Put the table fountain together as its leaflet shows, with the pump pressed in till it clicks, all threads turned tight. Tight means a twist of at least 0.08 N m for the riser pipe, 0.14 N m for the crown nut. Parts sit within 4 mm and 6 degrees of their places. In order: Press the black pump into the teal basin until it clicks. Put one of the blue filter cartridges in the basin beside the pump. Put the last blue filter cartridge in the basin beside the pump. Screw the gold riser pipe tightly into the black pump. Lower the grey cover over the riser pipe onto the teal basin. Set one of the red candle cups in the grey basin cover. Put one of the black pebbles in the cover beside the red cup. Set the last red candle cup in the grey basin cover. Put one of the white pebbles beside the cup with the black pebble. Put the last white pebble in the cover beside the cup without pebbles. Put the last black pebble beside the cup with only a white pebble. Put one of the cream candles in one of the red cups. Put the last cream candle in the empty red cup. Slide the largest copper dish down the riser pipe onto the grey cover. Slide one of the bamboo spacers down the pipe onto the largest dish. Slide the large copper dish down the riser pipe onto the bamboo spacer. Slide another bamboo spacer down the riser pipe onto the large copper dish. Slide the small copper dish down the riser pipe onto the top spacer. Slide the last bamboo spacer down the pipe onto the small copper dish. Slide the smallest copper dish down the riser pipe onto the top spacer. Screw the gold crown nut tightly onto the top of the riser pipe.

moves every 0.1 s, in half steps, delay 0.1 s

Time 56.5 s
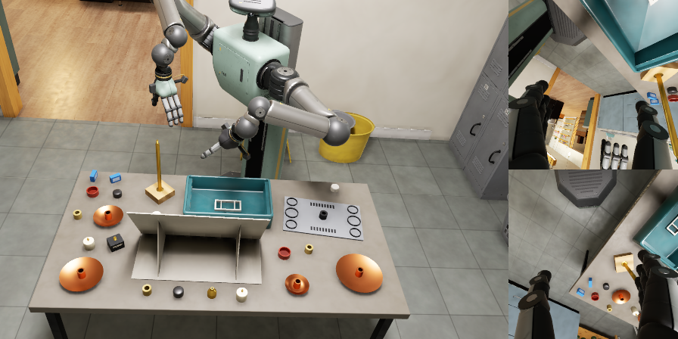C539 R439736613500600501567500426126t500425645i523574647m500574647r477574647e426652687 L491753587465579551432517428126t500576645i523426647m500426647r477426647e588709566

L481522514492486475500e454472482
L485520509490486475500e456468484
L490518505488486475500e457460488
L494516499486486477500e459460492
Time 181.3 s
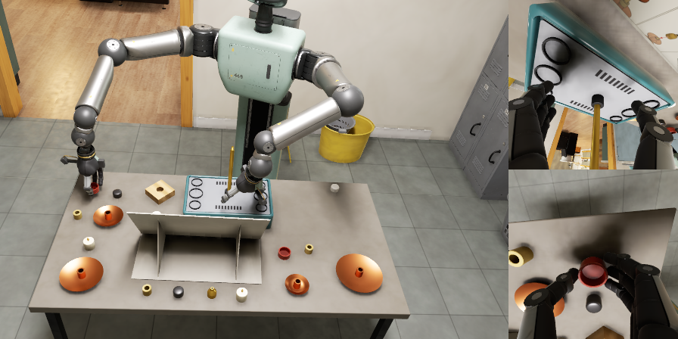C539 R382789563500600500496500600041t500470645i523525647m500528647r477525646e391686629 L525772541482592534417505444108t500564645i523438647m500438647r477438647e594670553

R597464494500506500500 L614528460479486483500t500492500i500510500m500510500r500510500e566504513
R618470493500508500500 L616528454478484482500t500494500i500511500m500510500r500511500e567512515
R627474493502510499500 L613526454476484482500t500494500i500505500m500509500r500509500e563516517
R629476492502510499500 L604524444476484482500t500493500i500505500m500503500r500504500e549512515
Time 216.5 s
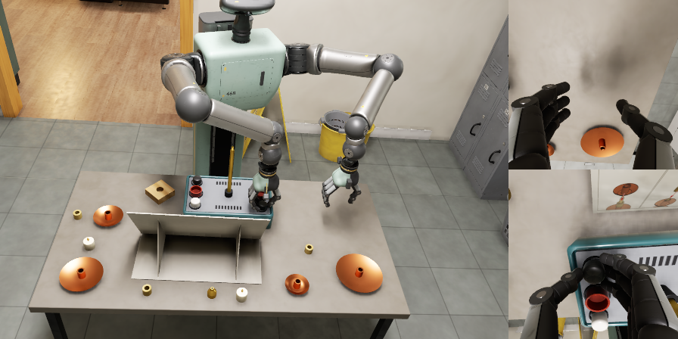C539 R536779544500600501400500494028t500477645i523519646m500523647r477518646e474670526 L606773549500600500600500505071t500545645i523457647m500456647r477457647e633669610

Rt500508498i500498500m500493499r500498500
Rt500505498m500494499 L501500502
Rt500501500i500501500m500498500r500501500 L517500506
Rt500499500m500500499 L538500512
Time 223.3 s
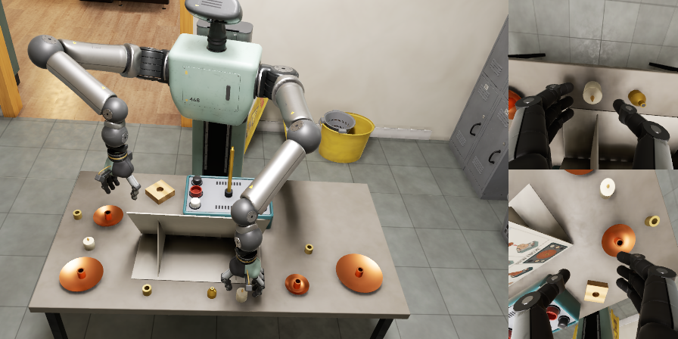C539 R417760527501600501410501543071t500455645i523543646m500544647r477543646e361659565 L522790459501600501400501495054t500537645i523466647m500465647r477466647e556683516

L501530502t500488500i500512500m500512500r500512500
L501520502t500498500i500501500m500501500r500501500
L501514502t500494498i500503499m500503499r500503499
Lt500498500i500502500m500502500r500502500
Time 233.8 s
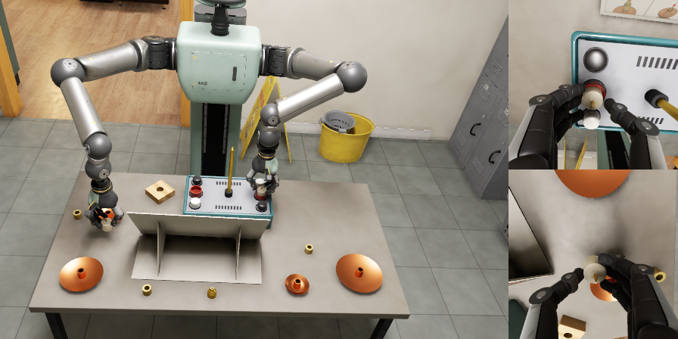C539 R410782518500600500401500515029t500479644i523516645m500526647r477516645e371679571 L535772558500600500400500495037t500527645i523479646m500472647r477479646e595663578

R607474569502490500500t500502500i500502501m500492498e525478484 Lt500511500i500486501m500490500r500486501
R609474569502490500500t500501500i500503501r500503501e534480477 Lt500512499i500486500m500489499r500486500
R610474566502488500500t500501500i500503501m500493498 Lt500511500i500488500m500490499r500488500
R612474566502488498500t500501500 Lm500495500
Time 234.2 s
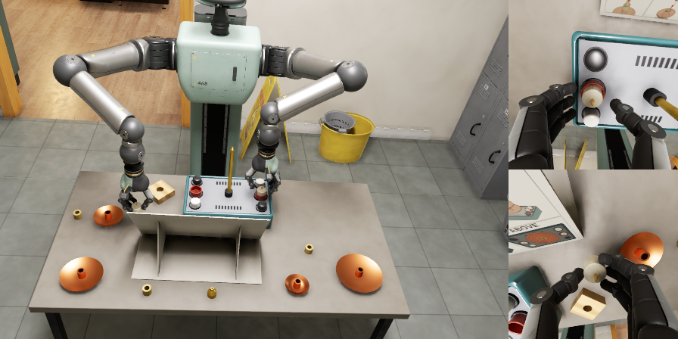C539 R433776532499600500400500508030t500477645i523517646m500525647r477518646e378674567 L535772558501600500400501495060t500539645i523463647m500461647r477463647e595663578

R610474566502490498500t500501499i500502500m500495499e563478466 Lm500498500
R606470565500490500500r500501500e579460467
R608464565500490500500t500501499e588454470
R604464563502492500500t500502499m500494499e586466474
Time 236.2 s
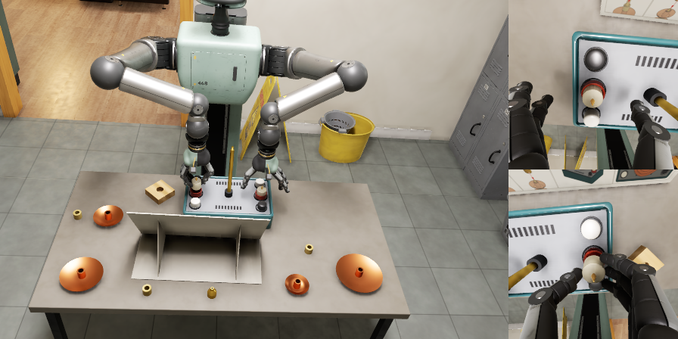C539 R475768556501600500400501495031t500476645i523519646m500524647r477519646e407667556 L535772558501600500400501495126t500572646i523403634m500428647r477403634e595663578

hold
R500502502t500505499m500494499r500499500 L506500497498496502500t500499499m500503500
R498506502502498500500i500499500m500493499 L521498486498488502500t500494499m500506500
R498512502 L542500470496474502500t500491499m500509500
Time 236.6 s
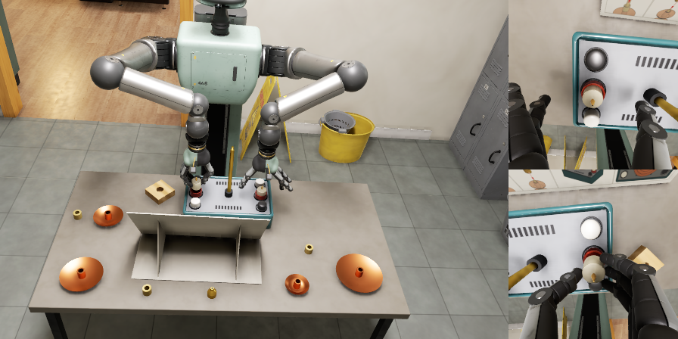C539 R475768556501600500400501494030t500476645i523519646m500524647r477519646e407667556 L536772558500600500400500492126t500574645i523398630m500429647r477398630e597663580

R498514502m500494499 L566506448492454505500t500490500m500510500
R500514502t500503499i500501500r500501500 L586510432489436509500t500490500m500511500
R500512502t500502499m500495498 L596512427489424513500t500491500m500511500e569548558
R500512502 L596512427489416515500t500493500m500511500
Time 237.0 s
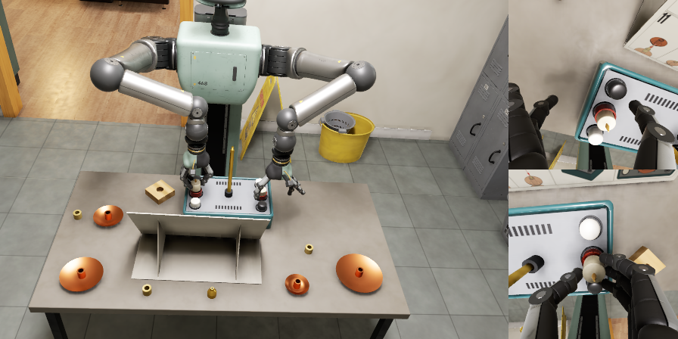C539 R474771556501600501400501494030t500476645i523518646m500524647r477519646e408669555 L551773545496600493411494456103t500562645i523398629m500442647r477398629e610670590

L592514430489412517500t500494500m500511500
Rt500504499m500494499 L588512430490412521500t500494500m500511498
Rt500508498i500498500m500493499r500498500 L588512432490412525500t500493499m500511493
Rt500509497i500497499m500492498r500497499 L586512434492414527500t500492499m500505497
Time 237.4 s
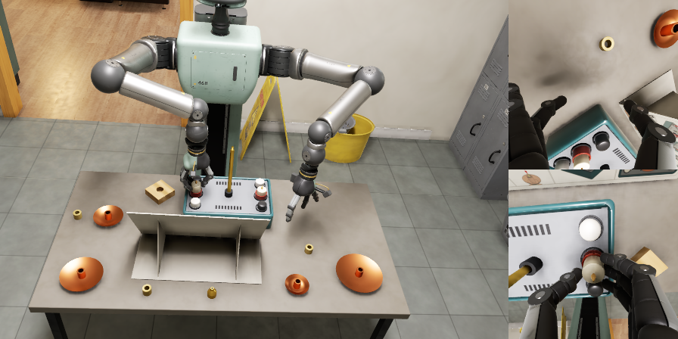C539 R474772556501600501400501494031t500476645i523519646m500524647r477519646e408669555 L572776529490598482458479411082t500555646i523398629m500456646r477398629e619678600

Rt500508498 L584510434495414529500t500491499m500504495e514522521
Rt500505499i500499500m500493498r500499500 L586512432497414530500t500491496m500502497
Rt500504499i500501500m500493498r500501500 L586510430497416532500t500490493m500502497
Rt500503500i500502501r500502501 L592512428497416536500t500500501m500504499
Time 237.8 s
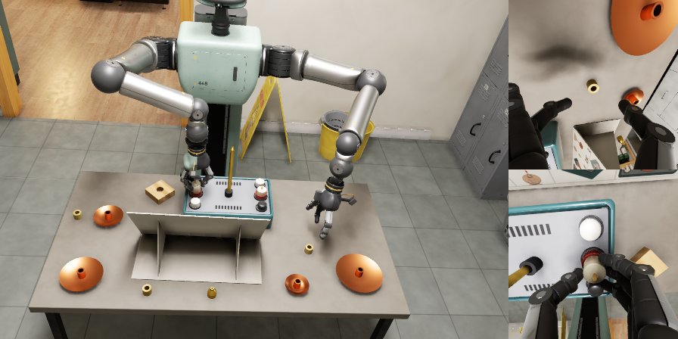C539 R474772556501600501400501494030t500477645i523517645m500525647r477517646e408669555 L591778515485594471525475406065t500545643i523398629m500462640r477398629e621683603

Rt500502500m500494499 L596512427499420538500t500502502m500500499
L594514427499426536500t500497497
Rt500502499i500501500m500495499r500501500 L586514430501438532500t500491497i500501501m500507498r500501501
Ri500501500r500501500 L573516441500452526500t500486496i500504504m500516496r500504504
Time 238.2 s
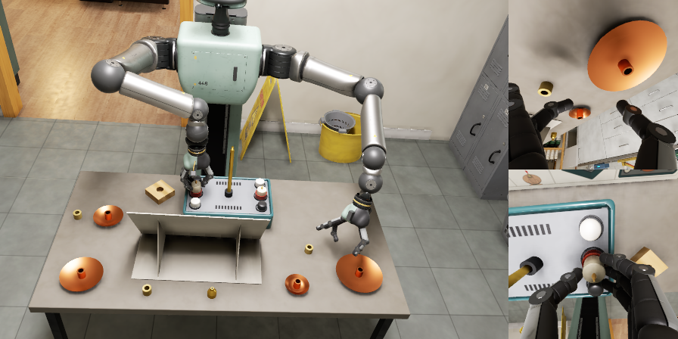C539 R475772556501600501400501494031t500476646i523518646m500524647r477519646e408669555 L612781498480589460577489438061t500542642i523398629m500463639r477398629e617690597

Rt500502499m500496499 L549520461500468518500t500500496i500500499m500498500r500500499
Ri500501500r500501500 L526522480499482510500t500504498i500499499r500499499
Rt500503499m500495498 L509512493t500505498m500490502
Rt500504499i500499500m500494498r500499500 L502504500500498500500
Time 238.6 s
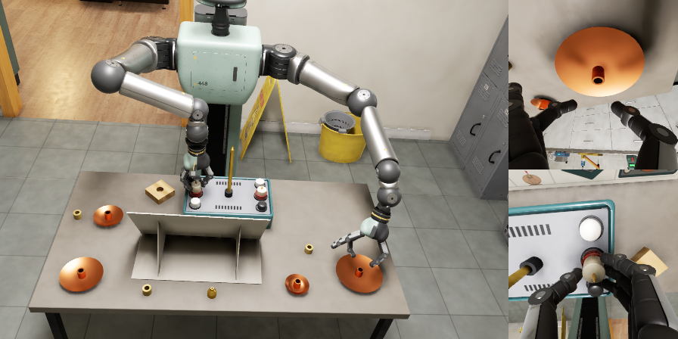C539 R475772556500600501400501494031t500476645i523519646m500524647r477520646e408669555 L621785491478587456589500455055t500538638i523398630m500465638r477398630e613695591

Rt500506499 L498500502
Rt500507498i500498499m500493498r500498499
hold
Rt500504499m500494499
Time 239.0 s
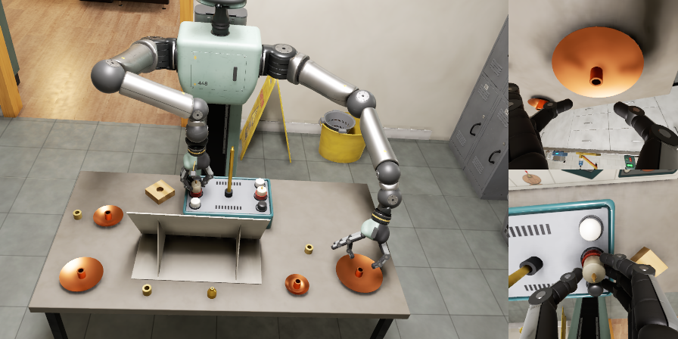C539 R474772556501600501400501494030t500477645i523518646m500524647r477518646e408669555 L621785491478587456589500455059t500539637i523397629m500463638r477397629e613695591

R498502502i500501501r500501501 L498498500
hold
Rt500503499
Rm500494499
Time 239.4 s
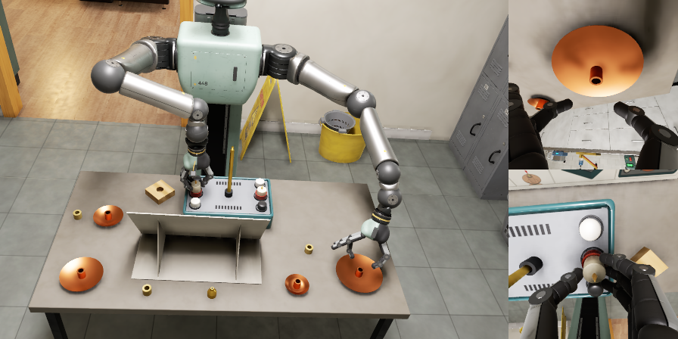C539 R474772556501600501400501494030t500476645i523519646m500525647r477519647e408669555 L621785490478587456589500455059t500539637i523398629m500463638r477397629e613695591

Rt500502500
Ri500501500m500495499r500501500 Lt500499499m500500499
R498508500t500501500 L498516500t500495493m500504494
R498516500m500496499 L500540500t500491492m500507492
R498518502 L500552498t500489493m500509494
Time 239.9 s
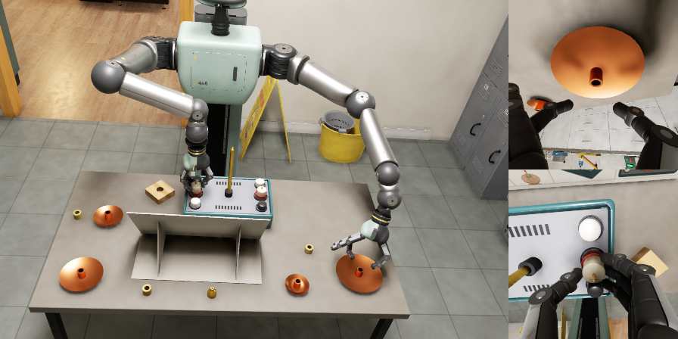C539 R474773556501600501400501494031t500476646i523520646m500524647r477520647e408670555 L621789490478587456589500455050t500535633i523398629m500467633r477397629e612697590

R498516502 L502550498m500510497
L500538500m500510499
R498504502 L500530502t500497500m500511500
L498522500t500497501m500511500
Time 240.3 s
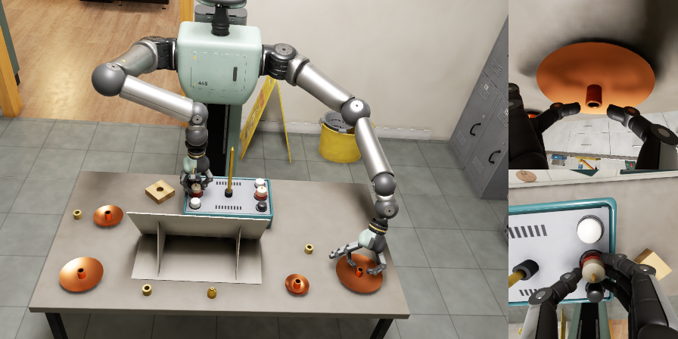C539 R474775556501600501400501494031t500475646i523520646m500524647r477520647e408671554 L622798490478587456589500455031t500527628i523398629m500478631r477398629e609703587

L498516502t500495501m500505500
Lt500492501m500504500
L500502502m500501499
Lt500500499i500501501m500505498r500501501
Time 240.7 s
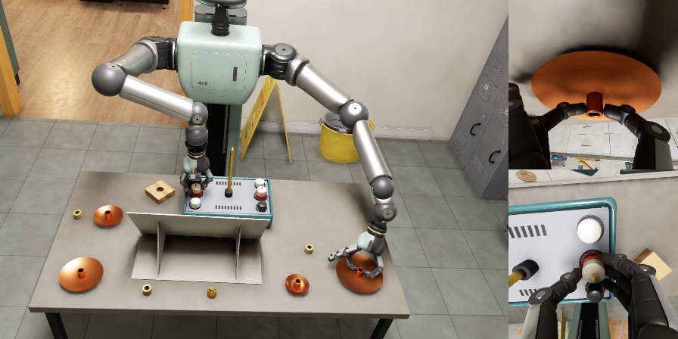C539 R474775556501600501400501494031t500475646i523520646m500524647r477520647e408672554 L622800490478587456589500455020t500521630i523398629m500483631r477398629e608704586

Lt500499497i500505504m500511495r500505504
Lt500495495i500506505m500516491r500506505
Li500506505m500514492r500506505
Lt500490496i500506505m500514493r500506505
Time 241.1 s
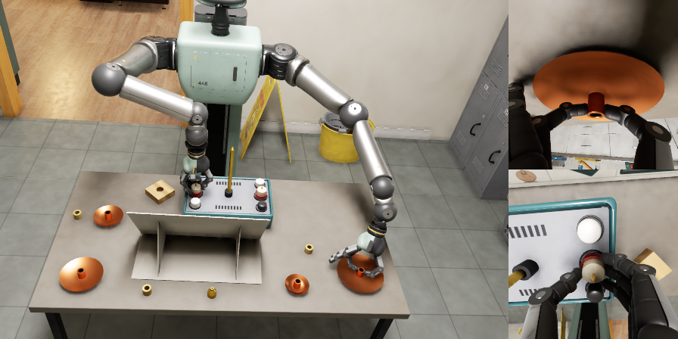C539 R474775556500600501400501494031t500475646i523520646m500524647r477520647e408672554 L622800490478587456589500455017t500522628i523403634m500487630r477403634e608704586

Li500506505r500506505
Li500498498r500499499
Li500494495m500515492r500497497
Li500497497
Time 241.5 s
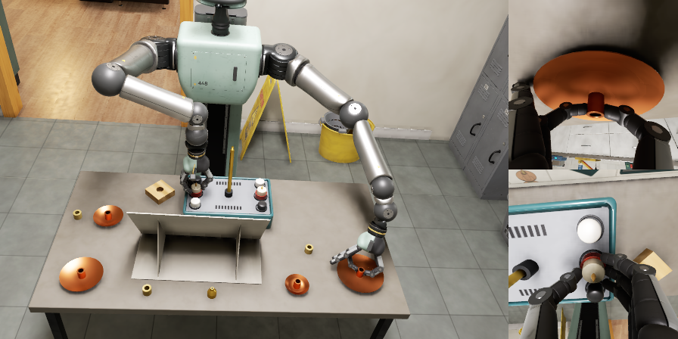C539 R474775556501600501400501494031t500475646i523520646m500524647r477520647e408672554 L622800490478587456589500455017t500521628i523404635m500486630r477407637e608704586

Li500497497
Li500497497r500496497
Li500496497r500496497
Li500496497
hold
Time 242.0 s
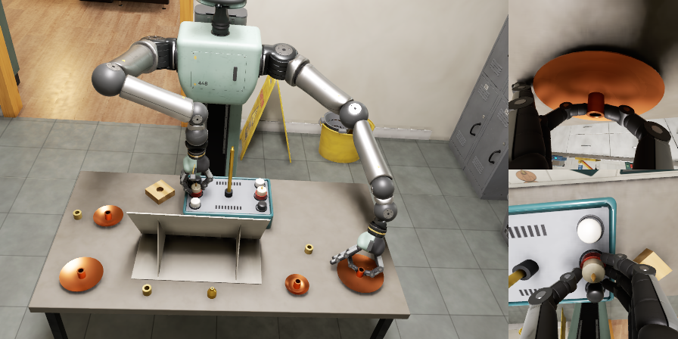C539 R474775556500600501400501494031t500475646i523520646m500524647r477520647e408672554 L622800490478587456589500455017t500521628i523404635m500487630r477405636e608704586

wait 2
Rm500498500
R498500502t500501500m500499500
R498498502t500499500m500501500
R498496502i500501500r500501500
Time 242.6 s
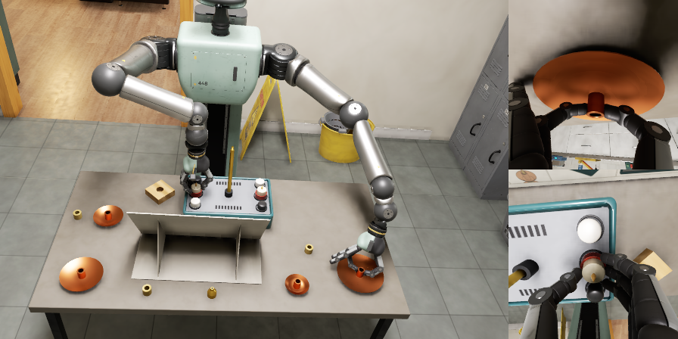C539 R474775556500600501400501494032t500475646i523520646m500525647r477520647e408671554 L622800490478587456589500455017t500521628i523401633m500487630r477405636e608704586

R500484502t500498500i500502500m500501500r500502500
R500472502i500502500m500501500r500502500
R498480500t500496500i500505500m500504500r500505500
R498494500t500494499i500509500m500506499r500508500
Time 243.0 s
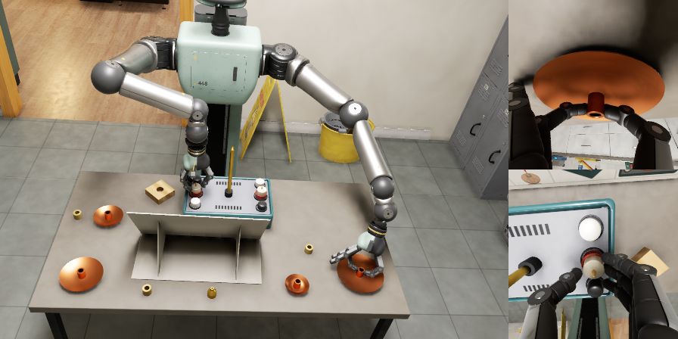C539 R474771556501600501400501494035t500473646i523521647m500526647r477522647e407669555 L622800490478587456589500455017t500521628i523401633m500487630r477405636e608704586

Rt500491499i500511500m500509499r500511500
Rt500490499i500512500m500510499r500512500
Rt500489500i500512500m500511500r500512500
Rt500489500i500511500m500510500r500511500
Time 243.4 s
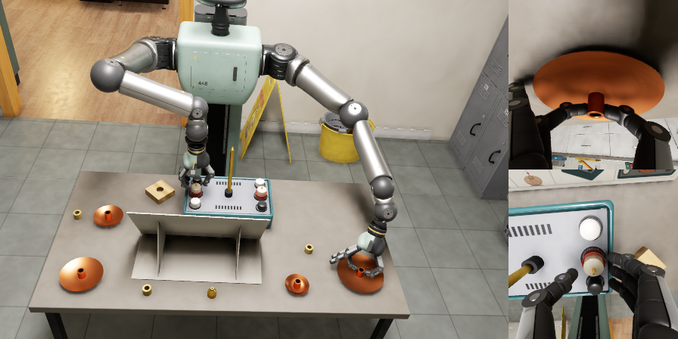C539 R474770556501600501400501494054t500464645i523534647m500536647r477534647e407669555 L622800490478587456589500455017t500521628i523401633m500487630r477405636e608704586

Rm500506500
hold
Ri500503500r500503500
Rt500493502i500510500m500506502r500511500
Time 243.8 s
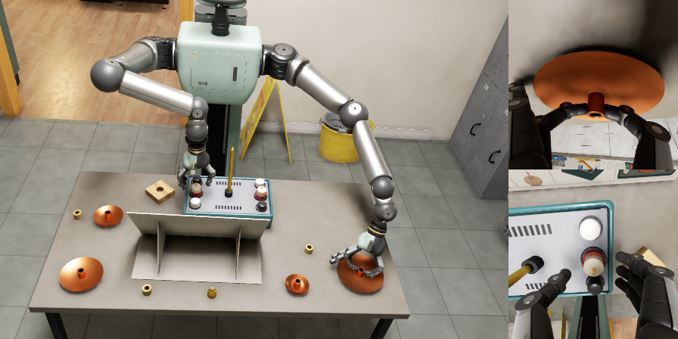C539 R474770556501600501400501494069t500456645i523542647m500543647r477542647e407669555 L622800490478587456589500455017t500521628i523401633m500487630r477405636e608704586

Rt500484503i500532498m500517502r500535497
Rt500476501i500543493m500525500r500543492
Rt500474498i500545484m500524498r500539488
Rt500482497i500526488r500525488
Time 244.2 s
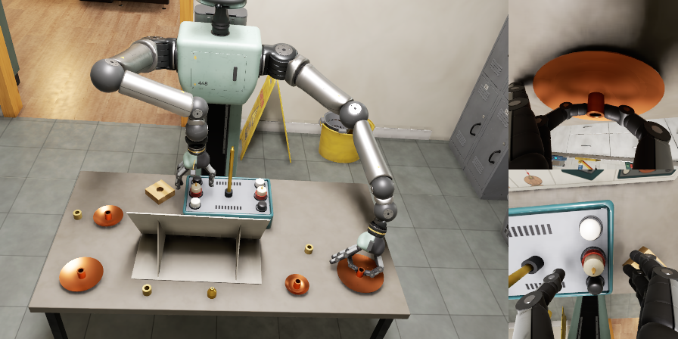C539 R474770556501600501400501494107t500438648i523578644m500563648r477579643e407669555 L622800490478587456589500455017t500521628i523401633m500487630r477405636e608704586

Rt500489498i500514491r500514491
Rt500496499i500507494r500509493
Ri500506495r500507494
R492500499502504498500t500503500m500497500r500505496 L498494500
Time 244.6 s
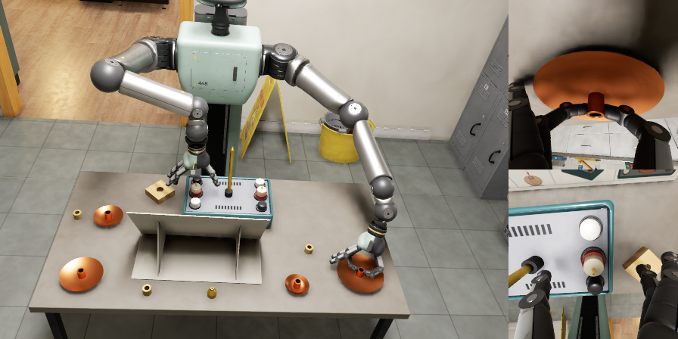C539 R474770556500600501400501494126t500424645i523599632m500574647r477599632e407669555 L622800490478587456589500455017t500521628i523401633m500487630r477405636e608704586

R473500488502512496500t500506500m500494500 L498478502
R448502475503526492500t500509500m500491500 L492458505
R414506458509548483500t500510500m500490500e379520541 L477442514498504498500e533454531
R391512446516568476500t500509499m500490500e351534564 L454434528500510500500
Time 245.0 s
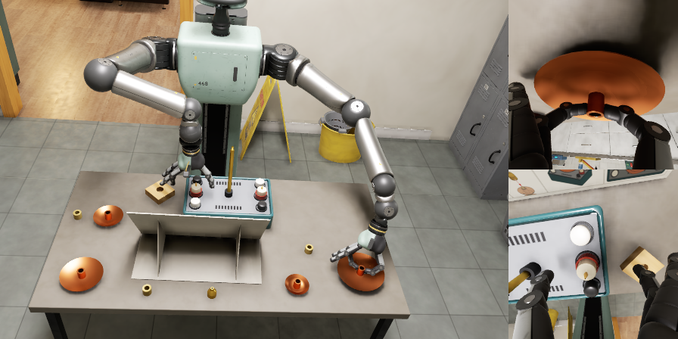C539 R467770552505600503400505508116t500432646i523603629m500565647r477603629e391671560 L621794490478587456589500455017t500521628i523401633m500487631r477405636e612698590

R380516440522580474500t500508499m500490500e358544577 L430430542500514500500
R378518443528584473500t500506499m500489499e375546583 L414430552500518500500
R375516449532584475500t500506500m500489500e403544581 L407430559500522500500
R370518455536580479500t500507500m500489499e424540571 L403428561500524500500
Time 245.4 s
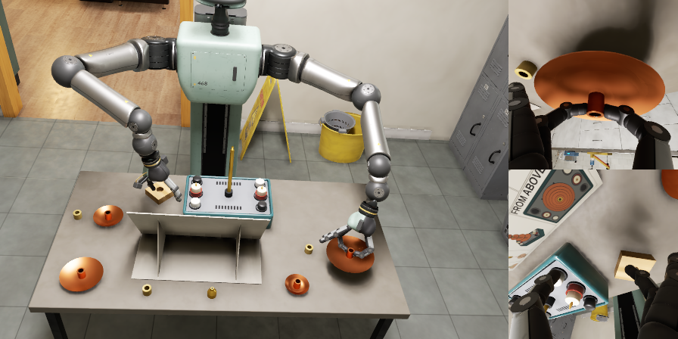C539 R442773540529595511425515565094t500441645i523603629m500552646r477603629e364681577 L605780499474587458584499445017t500521628i523401633m500487631r477405636e621689602

R368518464536572481500t500508500m500489494e449528557 L401428561500526500500
R369518474533556485500t500509500m500495498 L403430559502526500500
R366518486519534492500t500509500m500496496 L403432557502528502500
R369516496508514497500t500509497 L405434557502528502500
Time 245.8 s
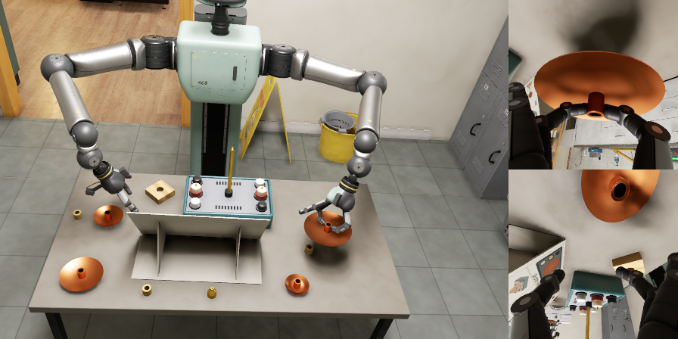C539 R414777533547587516466501594075t500449645i523603629m500542643r477603629e355685587 L584764512467587464572499431017t500521628i523401633m500487631r477405636e624684610

R370514502t500509494 L405432559500530500500
R372516507t500500501i500499501m500494498r500499501 L403432559500530500500
R380516509t500497501i500500501m500500499 L405432557502530502500
R396518507t500502497m500501500 L403432559502530502500
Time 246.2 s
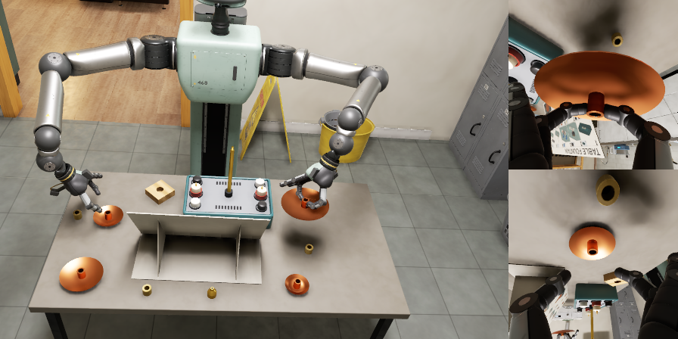C539 R386780533548586516469500595064t500455643i523602629m500537640r477603629e354686590 L562750524459587472556499417017t500521628i523401633m500487631r477405636e624680611

R430522504t500509497i500498502m500495499r500498501 L403432559502528500500e486470479
R462524503t500514496i500496504m500485497r500494505e509502487 L403432557502528500500e484462473
R484516503t500501497i500501499m500502500r500501499 L403430557502530500500e479458470
Rt500497498 L405432559502528500500
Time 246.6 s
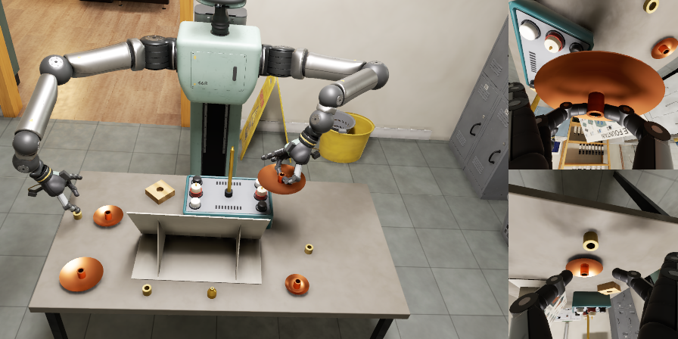C539 R372785534548586516469499595048t500464640i523600632m500530639r477599632e355687587 L541735536454587481538500407017t500521628i523401633m500487631r477405636e621673607

L403432559500526502500
L401436559500524502500
L399438559502524500500
L405448557502522500500
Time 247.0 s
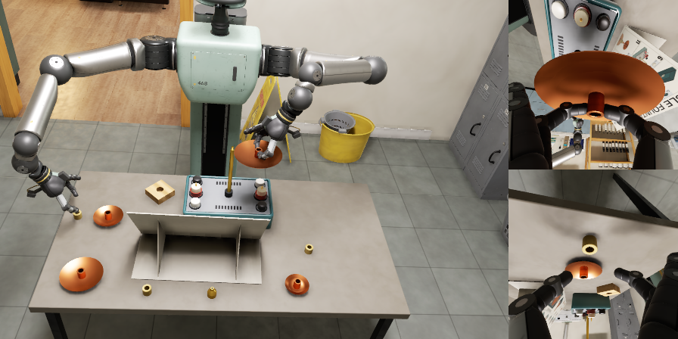C539 R372785534548586516469499595061t500460639i523603629m500539640r477602629e355687588 L520720548451587490519500402017t500521628i523401633m500487631r477405636e614664598

L420472549500518502500e461468465
L443500537500512502500e474484474
L472528521500508502500e486504481
L493540507500506502500
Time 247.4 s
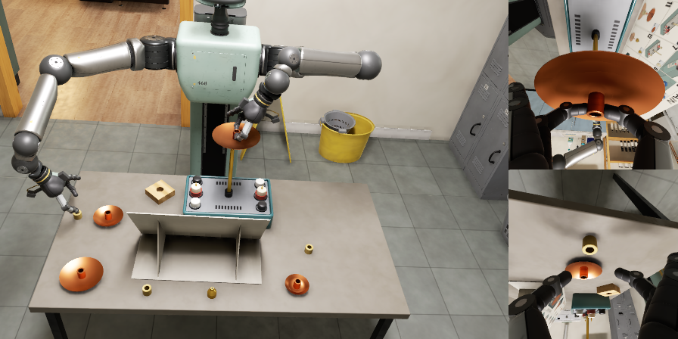C539 R372785534548586516469499595062t500459639i523603629m500539640r477602629e355687587 L504716558450587496508500400017t500521628i523401633m500487631r477405636e608660592

L502528502
L502508502
R500500502
hold
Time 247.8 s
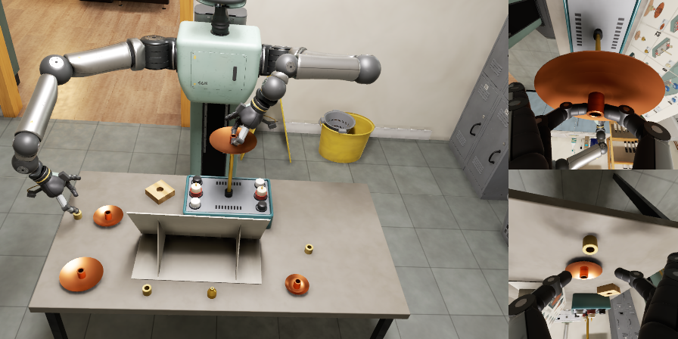C539 R372785534548586516469499595062t500459639i523603629m500539640r477602629e355687587 L504721558450586497506500400017t500521628i523401633m500487631r477405636e608662591

hold
hold
R502500502 L504502502
hold
R502500502
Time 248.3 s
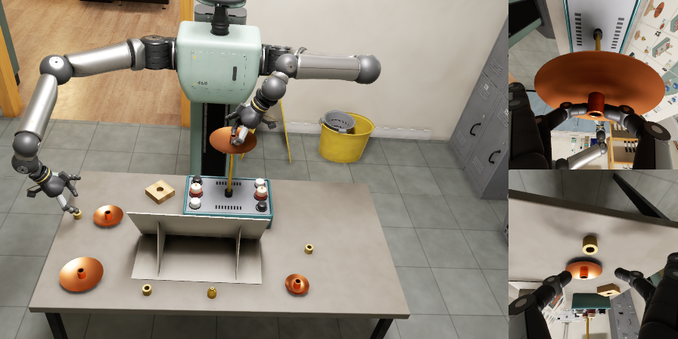C539 R372785534548586516469499595062t500459639i523603629m500539640r477602629e355687587 L504721557450586497506500400017t500521628i523401633m500487631r477405636e609662591

hold
hold
L500504502504500500500
L500508502508500501500
L500512500
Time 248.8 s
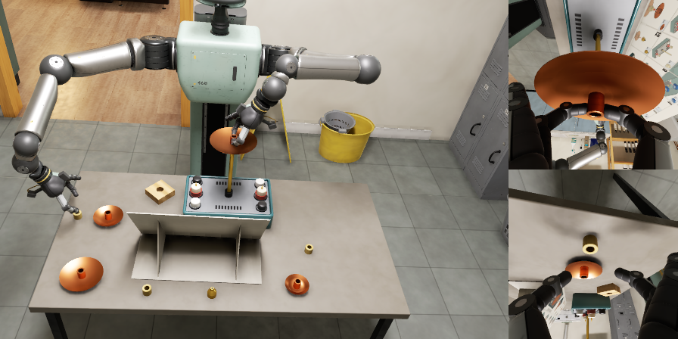C539 R372785534548586516469499595062t500459639i523603629m500539640r477602629e355687587 L504722558450587499506503400017t500521628i523401633m500487631r477405636e608663591

L502514500502500500500
L502514504
L500514504
L500510502
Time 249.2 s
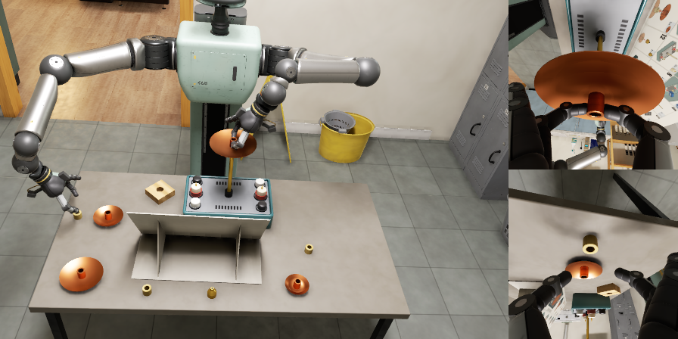C539 R372785534548586516469499595062t500459639i523603629m500539640r477602629e355687587 L504725558450586501506505400017t500521628i523401633m500487631r477405636e608664590

hold
hold
hold
R500524502t500504495m500497495 L502506502
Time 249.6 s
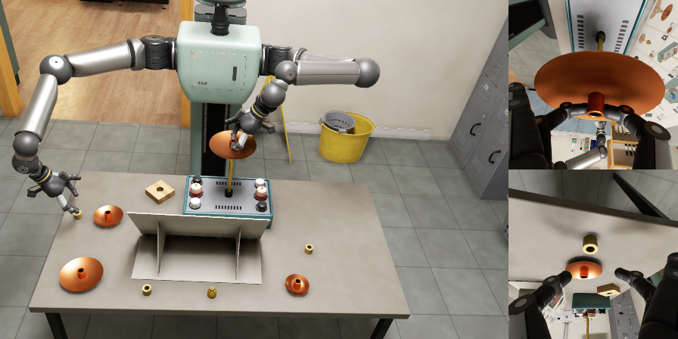C539 R372785534548586516469499595062t500459639i523603629m500539640r477602629e355687587 L504725557450586501506505400017t500521628i523401633m500487631r477405636e608665590

R500548500t500508490m500493491 L502516502
R500554498t500510491m500491492 L502524502
R500546498t500509494m500490495 L500534502
R500536502498500500500m500490498e506530497 L500564504
